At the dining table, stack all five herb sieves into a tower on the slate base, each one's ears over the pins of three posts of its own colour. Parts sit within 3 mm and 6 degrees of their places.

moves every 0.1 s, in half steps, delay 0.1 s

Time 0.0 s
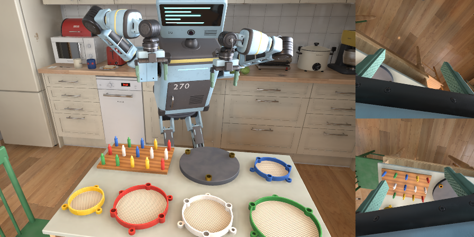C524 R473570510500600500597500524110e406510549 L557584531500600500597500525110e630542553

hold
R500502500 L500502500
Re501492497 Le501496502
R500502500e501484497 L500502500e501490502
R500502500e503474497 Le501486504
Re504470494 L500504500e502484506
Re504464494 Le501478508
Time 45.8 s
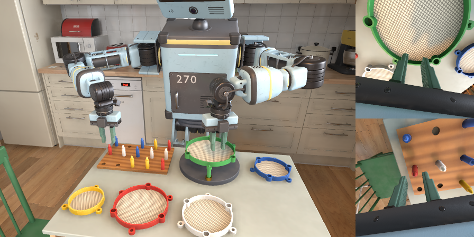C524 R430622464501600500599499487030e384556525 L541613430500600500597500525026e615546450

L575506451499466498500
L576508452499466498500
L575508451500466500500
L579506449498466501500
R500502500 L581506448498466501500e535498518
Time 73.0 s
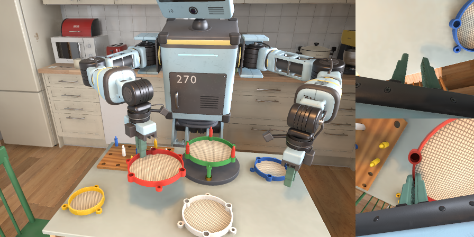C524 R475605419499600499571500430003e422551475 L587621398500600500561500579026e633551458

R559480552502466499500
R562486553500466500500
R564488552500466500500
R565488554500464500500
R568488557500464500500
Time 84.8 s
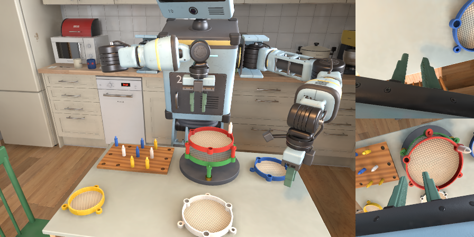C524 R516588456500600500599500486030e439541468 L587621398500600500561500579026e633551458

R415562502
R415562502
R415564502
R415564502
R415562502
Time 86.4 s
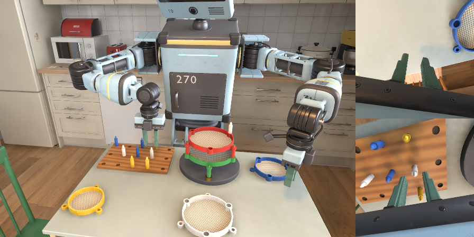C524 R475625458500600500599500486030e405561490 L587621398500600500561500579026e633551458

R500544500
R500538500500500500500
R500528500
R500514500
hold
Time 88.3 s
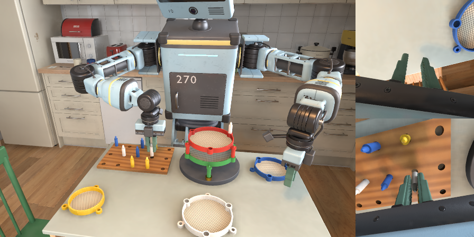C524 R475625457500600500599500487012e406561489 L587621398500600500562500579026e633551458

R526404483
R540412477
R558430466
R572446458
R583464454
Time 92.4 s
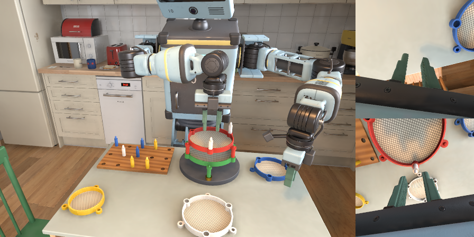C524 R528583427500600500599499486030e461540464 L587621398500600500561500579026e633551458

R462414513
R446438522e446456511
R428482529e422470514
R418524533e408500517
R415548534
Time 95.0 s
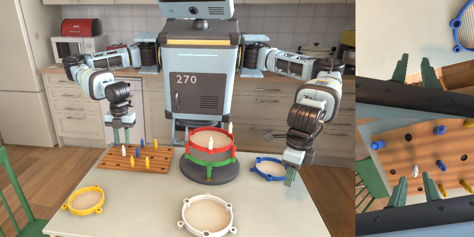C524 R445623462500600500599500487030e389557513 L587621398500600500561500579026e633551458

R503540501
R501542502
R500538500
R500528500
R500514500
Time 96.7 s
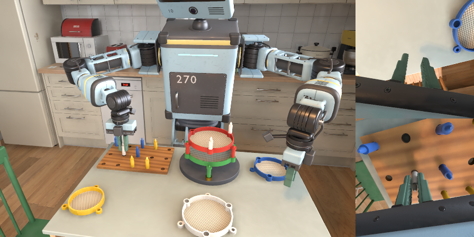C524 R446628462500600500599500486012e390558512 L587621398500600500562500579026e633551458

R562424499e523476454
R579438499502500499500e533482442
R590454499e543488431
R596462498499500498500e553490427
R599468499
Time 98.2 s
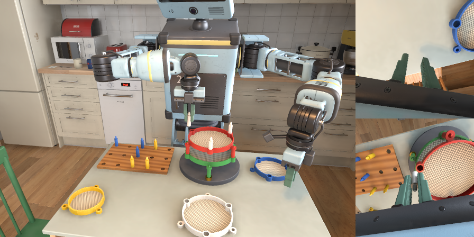C524 R515597460500600500599500486012e439547468 L587621398500600500561500579026e633551458

hold
hold
R500500500
R500502500
R501508502
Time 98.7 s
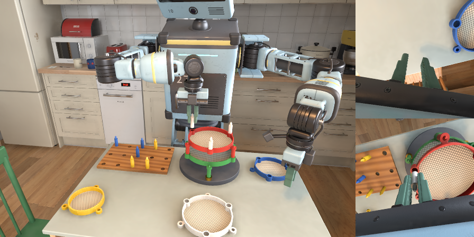C524 R516598460500600500599500486012e439548467 L587621398500600500561500579026e633551458

R501514502
R501516502
R500514500
R500514500
R500516500
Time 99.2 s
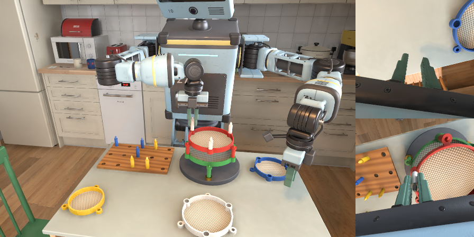C524 R516602460500600500599500486012e439550468 L587621398500600500561500579026e633551458

R500516500
R500514500
hold
R500502500
hold
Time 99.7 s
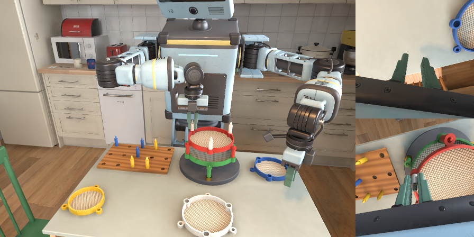C524 R516605460500600500599500486012e439552468 L587621398500600500562500579026e633551458

hold
R500500500500500500518
hold
hold
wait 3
R500478500 L478502500
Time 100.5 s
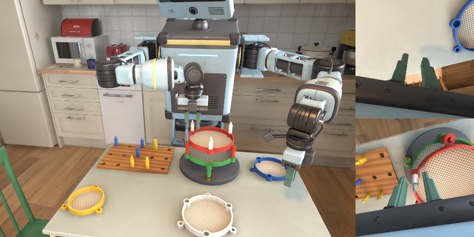C524 R516605460500600500599500486030e439552468 L587621398500600500561500579026e633551458

R500454500 L452504500
R497426499 L424508498
R495408498 L406510497
R488400498 L397510496e429504468
R482402499 L395512497e423502470
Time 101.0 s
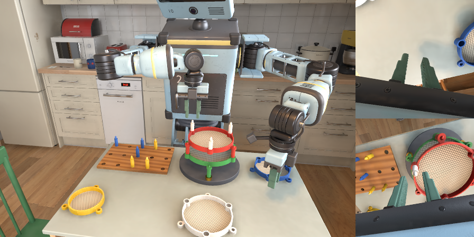C524 R515587460500600500599500486030e439541468 L570623398500600500562499579026e620553452

R468418500 L395510497498500501500
R452444500e457458522 L396512498
R439490499e440470528 L398514498
R430532498e430504530 L406518497
R424560498e428534531 L432526497
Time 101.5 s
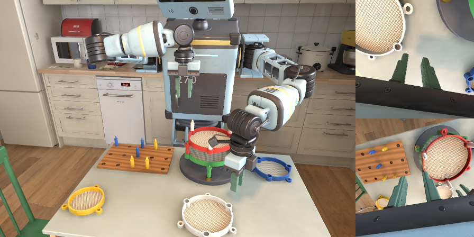C524 R503574460500600500599500486030e426533474 L541627398500600500561500579026e597556446

R426568497 L462528498
R426572499 L487520501
R426572499
R426572499
R426572499
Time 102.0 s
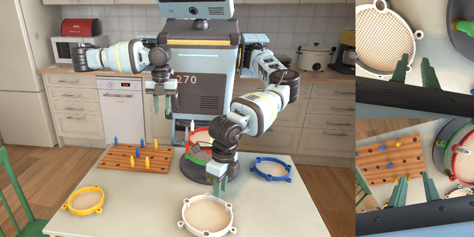C524 R483593460501600500599499486030e408546486 L534631398500600500561500579026e592558446

R426572499
R428572499
R435576498500498500500
R442578500
R461568500
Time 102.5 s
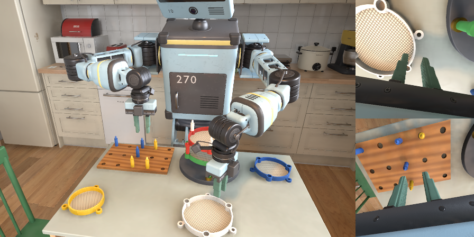C524 R464613460501600500599499487030e396556500 L534631398500600500561500579026e592558446

R483552500
R496528500
hold
hold
R500500500 L499514498
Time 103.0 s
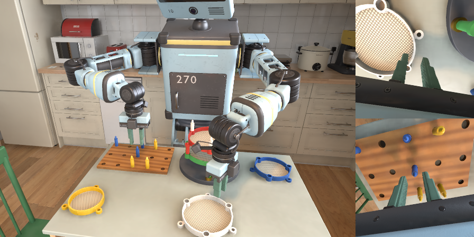C524 R460622460501600500599499487030e395559501 L534631398500600500561500579026e592558446

L499526496
L499532496
L499530498
L500526500
L500518500
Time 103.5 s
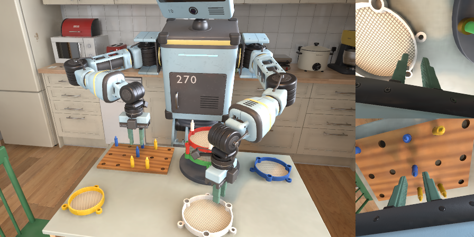C524 R460622460501600500599499487030e395559501 L534638397500600500562500579026e590563447

L500508500
hold
hold
L502500499500500500474
hold
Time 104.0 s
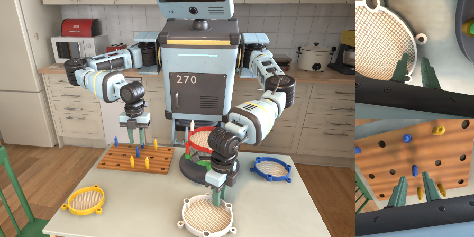C524 R460622460501600500599499487030e395559501 L534640397500600500562500579019e589563447

L500500500
hold
hold
hold
L500478500500502500500
L500454500500506500500
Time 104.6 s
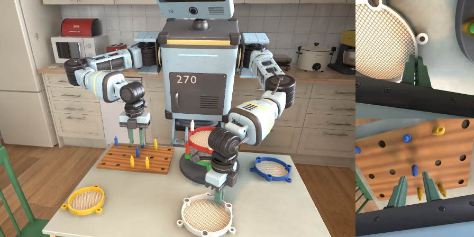C524 R460622460501600500599499487030e395559501 L534639397500600500562500579004e590563447

L500426500500514500500e513454495
L501410504502522499500e516444496
L501398508500528500500
L503400512500532500500
L506400515500534500500
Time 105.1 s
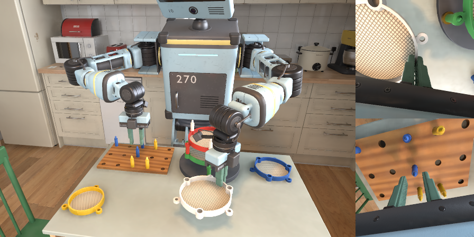C524 R460622460501600500599499487030e395559501 L534617398500600500575500566004e595549446

L506406521502534499500
L507412529500534500500e526450505
L510420537500534500500e532452509
L516432552500534500500e541462512
L522448565502534499500e551472514
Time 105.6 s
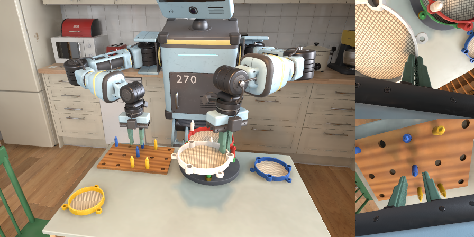C524 R460622460501600500599499487030e395558502 L537593406500600499592500538004e604537448

L524468577502534499500
L526484587500532500500
L529494594500532500500
L530498596502532499500
L530506596502530499500e549498521
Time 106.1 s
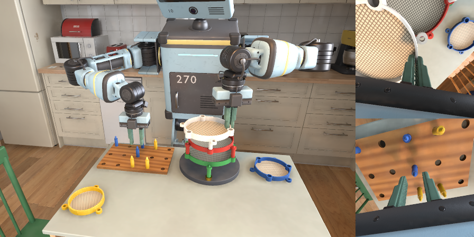C524 R460622460501600500599499487030e395559501 L544586429500600499600500507004e620535453

L527516588502526499500e547502520
L518528562503518501500e531512513
L509536533503510501500
L503524512
hold
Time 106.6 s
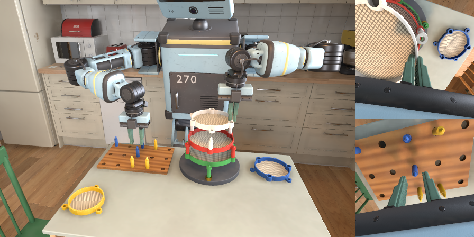C524 R460622460501600500599499487030e395559501 L550592445500600500599500489004e627537455

hold
hold
L499504498
L500508496499502503500
L500510496
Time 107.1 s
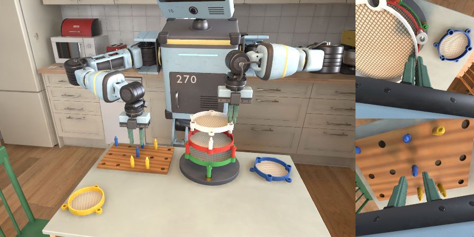C524 R460622460501600500599499487030e395559501 L550593445500600500599500489004e627538455

L499510498
L500512500
L500512500
L500512500
L500512500
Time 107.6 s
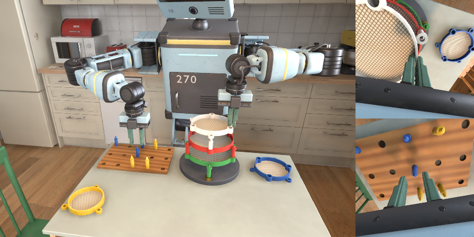C524 R460622460501600500599499487030e395558501 L550596445499600500599501489004e627540455

L500512500
L500510500
L500506500
hold
hold
L500500500500500500522
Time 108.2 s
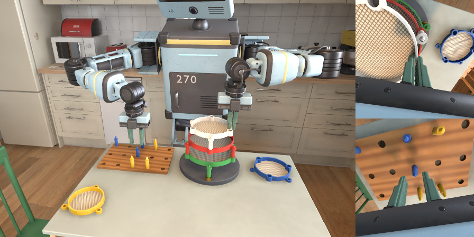C524 R460622460501600500599499487030e395558501 L550598445499600500599501489004e627541455

hold
hold
hold
hold
hold
L502480499
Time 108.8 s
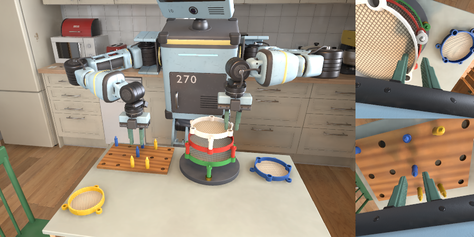C524 R460622460501600500599499487030e395559501 L550598445499600500599501489026e627541455

L504458499
L516448496500504500500
L535452495500506500500
L558484490500510500500
L576520485502512499500e561512538
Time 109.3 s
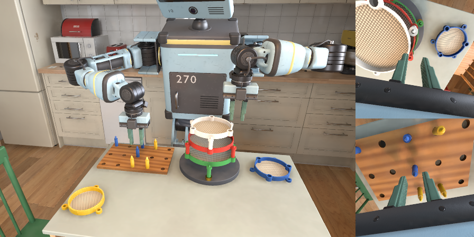C524 R460622460501600500599499487030e395558501 L557588443499600499599501484026e633537459

L582548484502514499500e562526542
L580556485500514500500e559530545
L578560486499516498500e555530547
L580558485499516498500e549526547
L580560485500516500500e545526547
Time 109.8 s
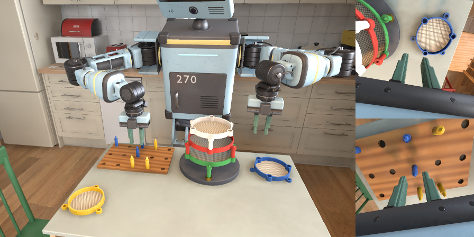C524 R460622460501600500599499487030e395558502 L579603438500600500595500470026e649544471

R500502500 L580560485500516500500e540524546
R499514498 L578562486499516498500e535520544
R499528498501502502500 L578562484499514498500
R500542500 L572568486500514500500
R500548500 L562570488500512500500
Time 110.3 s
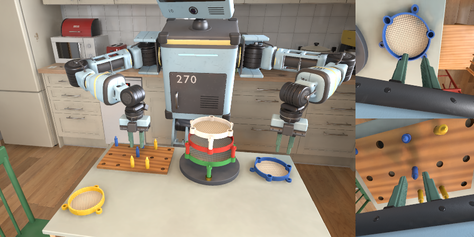C524 R460628459500600500599500486030e396561501 L600620434500600500590500457026e658550483

R500542500 L540562493499508498500
R500528500 L519548494499504498500
R500514500 L506526498500502500500
L500508500
hold
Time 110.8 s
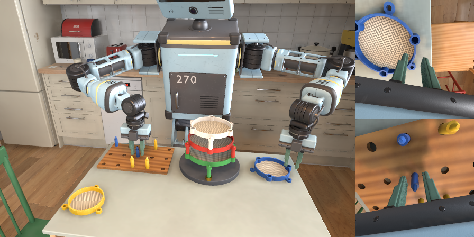C524 R460634459500600500599500486030e397564501 L606631433500600500588500453026e659554484

hold
R500500500500500500470
L500500500
hold
hold
hold
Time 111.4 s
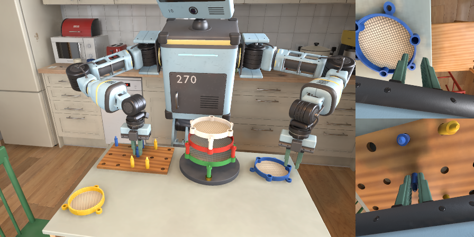C524 R460634459500600500599500486013e397564501 L606631433500600500588500453026e659554484

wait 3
R500478500
R500450500
R506422498
R516406496
R529402491
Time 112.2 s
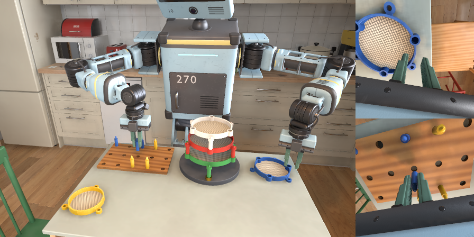C524 R461619459500600500599500486013e396558500 L606631433500600500588500453026e659553484

R544406487
R562418482e541460447
R576432480e555464437
R588446478e568472432
R594460476e577480433
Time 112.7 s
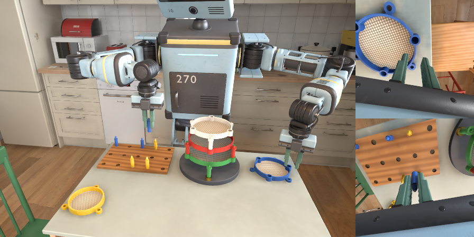C524 R479598454500600501599500486013e409549485 L606631433500600500588500453026e659554484

R595460475
R597460474
R597462474
R595462475
R595462475497500499500
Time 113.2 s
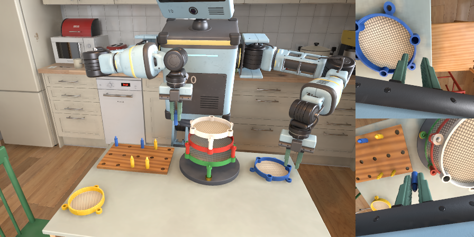C524 R505588447500600501599500486013e433543470 L606631433500600500588500453026e659554484

R595460475
R595460475
R597462474
R597466474
R595474475
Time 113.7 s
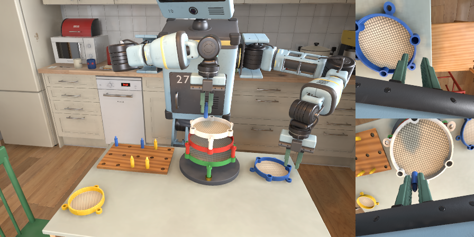C524 R531577440500600500599500486013e460536464 L606631433500600500588500453026e659554484

R585500477
R572528480
R544548487
R517550495
R501532497
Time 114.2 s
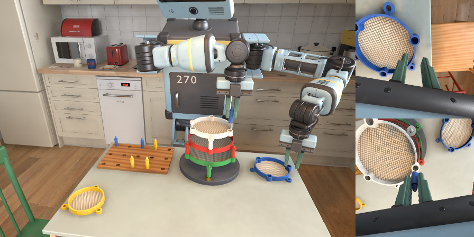C524 R547584435500600500599500486013e477539465 L606631433500600500588500453026e659554484

hold
R500502500
hold
hold
hold
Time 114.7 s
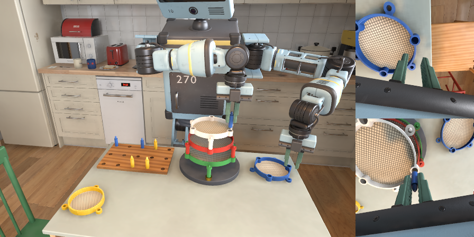C524 R547586435500600500599500486013e476540465 L606631433500600500588500453026e659554484

R501506502
R501512502
R501516502
R500516500
R498516501
R498514501
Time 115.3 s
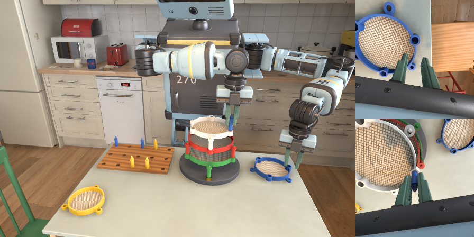C524 R547589435500600500599500486013e476542464 L606631433500600500588500453026e659554484

R500514500
R502514499
hold
R500502500
hold
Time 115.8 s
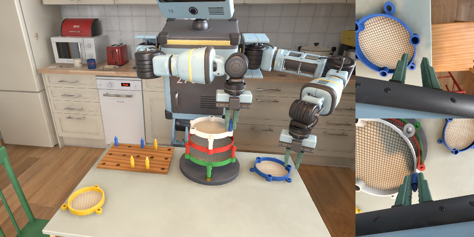C524 R547592435500600500599500486013e476543464 L606631433500600500588500453026e659554484

hold
R500500500500500500517
hold
hold
hold
hold
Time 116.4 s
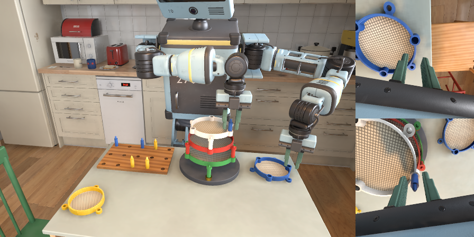C524 R547592435500600500599500486030e476543464 L606631433500600500588500453026e659554484

hold
hold
R500478500
R498452501
R498424501
R494406502
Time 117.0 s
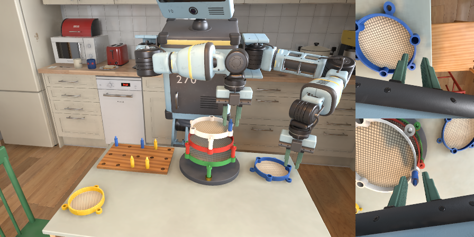C524 R547585436500600500599500486030e476538465 L606631433500600500588500453026e659554484

R491396506e500436511
R481400507e491424514
R467416515e471436514
R451440522e450450509
R434486529e424468504
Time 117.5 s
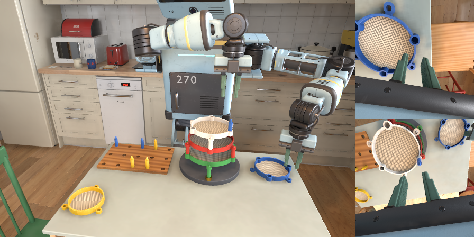C524 R542560439500600499599500487030e470521468 L606631433500600500588500453026e659553484

R425530532
R422550537
R422560537
R424562537
R424562537
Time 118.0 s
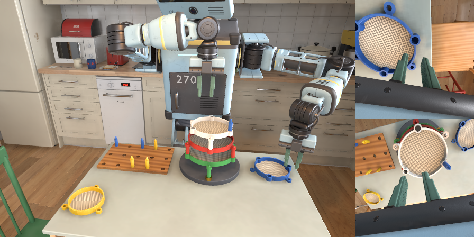C524 R521569448500600499599500486030e445526469 L606631433500600500588500453026e659554484

R422562536
R423562535e418530522
R424564537e422530527
R424562537e425532532
R422562537e424546537
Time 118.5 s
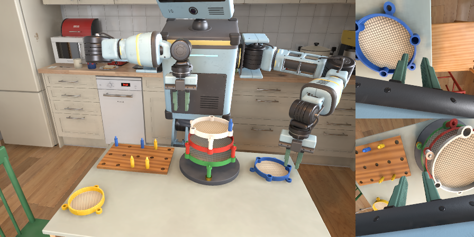C524 R501587458500600499599500486030e423535476 L606631433500600500588500453026e659553484

R422562537e426552540
R424562537e428546546
R423560535e430536556
R423560535e433532563
R424564537e434532567
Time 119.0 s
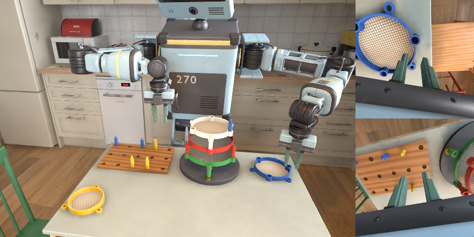C524 R480604468500600499599500486030e403546490 L606631433500600500588500453026e659553484

R426566536
R432564534502498499500
R451556524
R473546513
R489526504
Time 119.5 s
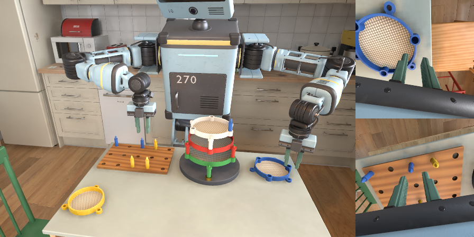C524 R463620477501600500599499487030e392554506 L606631433500600500588500453026e659554484

hold
hold
hold
R501514497501502502500
R501530497
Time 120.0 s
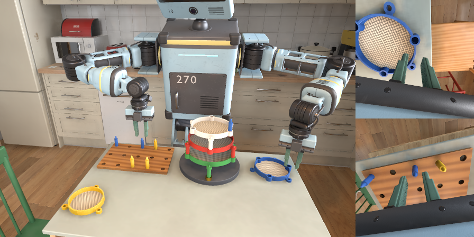C524 R462624477500600500599500486030e392555506 L606631433500600500588500453026e659554484

R500542500
R500546500498500501500
R500540500
R500528500
R500514500
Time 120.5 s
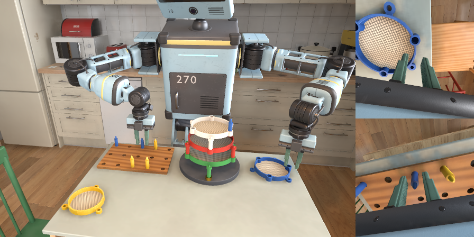C524 R462634477499600500599501486030e393561505 L606631433500600500588500453026e659554484

hold
hold
R500500500500500500470
hold
hold
hold
